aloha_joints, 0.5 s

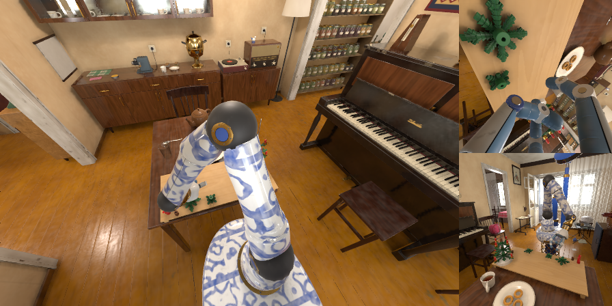R joints -8 28 44 135 -85 58 147, 423 155 141, 57 -31 -76, 67 -37 65, 38, tips 0 28 102, 23 13 147, -23 14 147. Torso joints 514. Base. Head -18 47. Camera 16 126 778, 65 -21 -73, -31 -95 0
[-0.133, 0.496, 0.767, 2.349, -1.482, 1.015, 2.559, 0.27, 0.000, 0.028, 0.102, 0.023, 0.013, 0.147, -0.023, 0.014, 0.147, 0.514, 0.000, 0.000, 0.000, -0.313, 0.820]

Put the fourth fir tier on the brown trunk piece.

[-0.305, 0.663, 0.738, 2.333, -1.623, 1.076, 2.694, 0.27, 0.000, 0.029, 0.103, 0.023, 0.013, 0.147, -0.023, 0.014, 0.147, 0.514, 0.000, 0.000, 0.000, -0.314, 0.819]
